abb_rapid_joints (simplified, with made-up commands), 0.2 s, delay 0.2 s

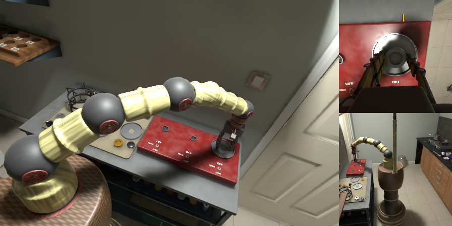R joints 47 60 15 44 0 60 -45, 581 -596 96, 1 -1 -100, -4 -100 1, 57. Torso joints 304. Base. Camera -167 -377 912, 72 11 -68, 28 -95 14
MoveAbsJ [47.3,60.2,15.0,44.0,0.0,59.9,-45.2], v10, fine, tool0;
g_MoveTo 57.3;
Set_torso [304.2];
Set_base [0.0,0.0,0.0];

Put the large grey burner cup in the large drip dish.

MoveAbsJ [47.1,60.0,15.3,44.4,0.1,59.6,-44.9], v30, fine, tool0;
g_MoveTo 49.3;
Set_base [-0.1,-0.1,0.0];
